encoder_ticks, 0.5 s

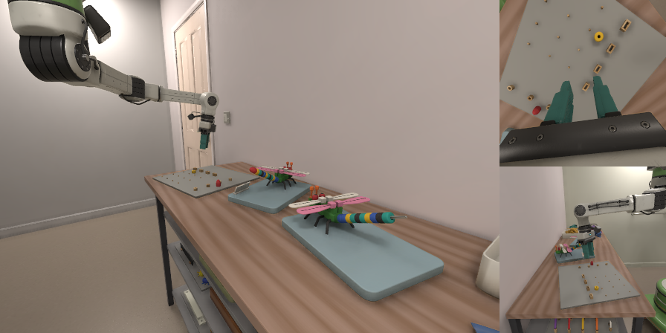R joints -46 85 94 66 -81 -93 34, 888 137 166, -10 15 -98, 81 59 1, 33. Torso joints 517. Base. Camera 154 -761 325, 75 62 -23, 63 -78 -1
1523,3009,3118,2795,1132,995,2434,33,517,0,0,2048

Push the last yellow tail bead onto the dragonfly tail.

1388,2911,3072,2825,1147,1138,2395,33,517,0,0,2048
